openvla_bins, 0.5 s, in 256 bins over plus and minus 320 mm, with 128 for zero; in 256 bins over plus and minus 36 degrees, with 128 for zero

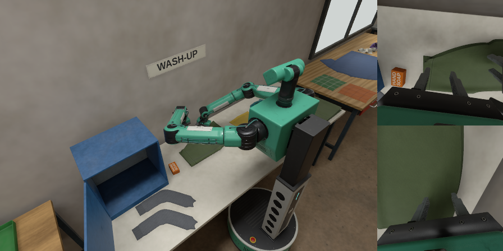R 126 42 1841, 1 71 71, -89 -31 33, 53. L -37 51 1698, 8 76 65, 86 -38 34, 48. Base. Camera 1326, -8 -75 -65

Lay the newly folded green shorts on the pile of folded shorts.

144 140 107 118 84 78 116 128 124 137 127 120 121 117 128 128 128
